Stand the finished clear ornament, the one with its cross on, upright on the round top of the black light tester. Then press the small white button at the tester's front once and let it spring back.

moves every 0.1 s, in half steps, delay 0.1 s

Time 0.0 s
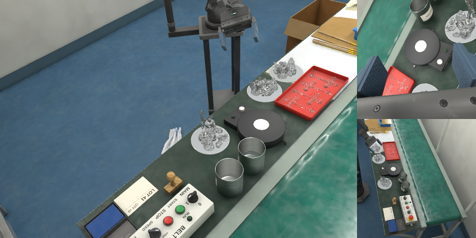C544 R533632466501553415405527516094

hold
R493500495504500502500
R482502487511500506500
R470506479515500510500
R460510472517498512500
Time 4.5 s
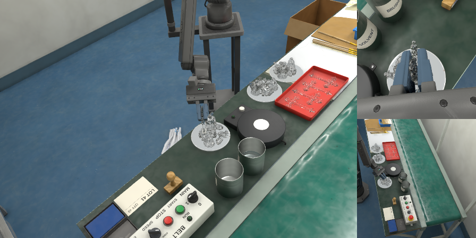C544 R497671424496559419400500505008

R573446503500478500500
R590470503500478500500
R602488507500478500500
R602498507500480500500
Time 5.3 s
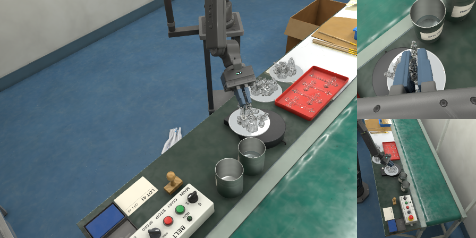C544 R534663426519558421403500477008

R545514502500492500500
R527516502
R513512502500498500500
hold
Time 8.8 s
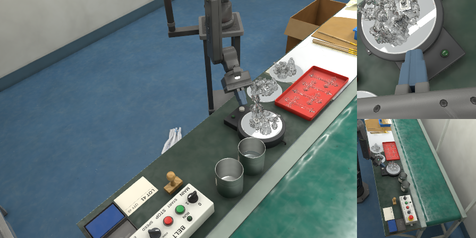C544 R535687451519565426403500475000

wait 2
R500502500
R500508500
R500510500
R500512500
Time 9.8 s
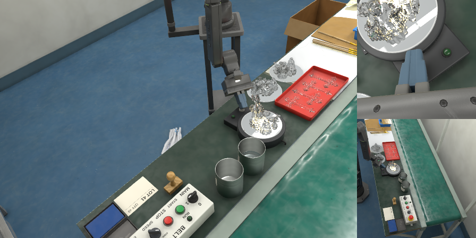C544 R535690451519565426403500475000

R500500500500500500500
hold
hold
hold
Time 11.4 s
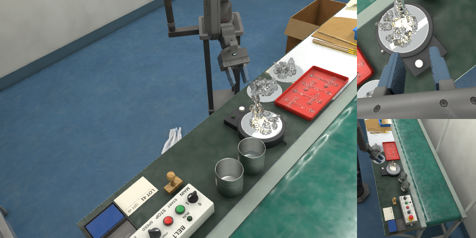C544 R532664456515563424403496477042

R500500500500500500540
R499500499500500500535
hold
R500500500
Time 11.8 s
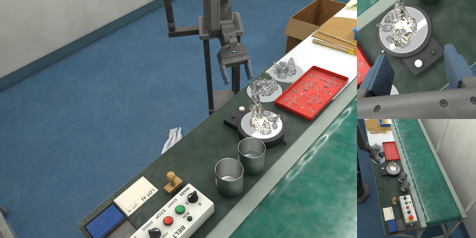C544 R532663457515563424403496478078

hold
hold
hold
hold
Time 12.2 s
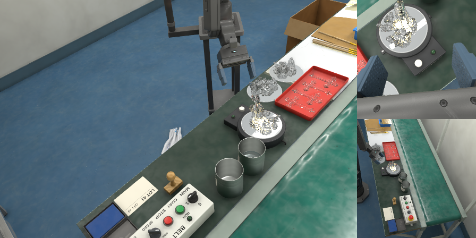C544 R532663457515564424403496478094

hold
hold
hold
hold
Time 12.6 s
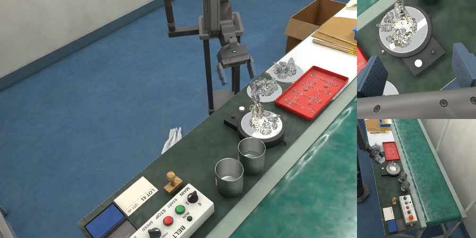C544 R532663457515563424403496478094

hold
hold
hold
hold
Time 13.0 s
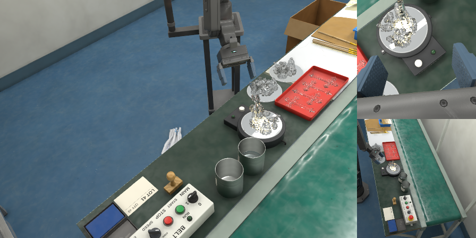C544 R532663457515563424403496478094

hold
hold
hold
hold
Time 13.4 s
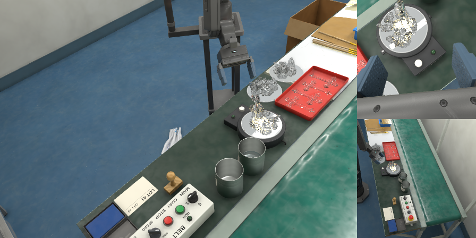C544 R532663457515563424403496478094

done
